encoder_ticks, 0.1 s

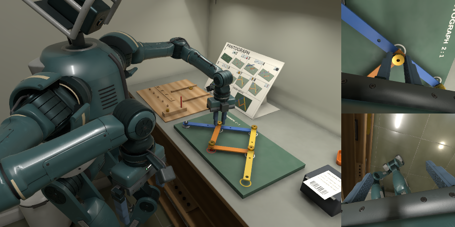R joints 127 81 -115 132 -77 95 -106, 311 -313 231, -1 0 -100, -38 -92 0, 110. L joints 76 57 -91 101 80 -79 161, 454 288 62, 0 0 -100, 89 45 0, 25. Torso joints 398. Base. Camera 466 -663 676, -20 83 -52, 97 22 -3
3498,2966,740,3554,1168,3132,837,110,2917,2699,1013,3192,2962,1146,3881,25,398,0,0,2048

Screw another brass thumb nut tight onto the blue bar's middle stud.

3498,2966,740,3555,1168,3132,837,110,2915,2699,1016,3192,2960,1145,3913,0,398,0,0,2048
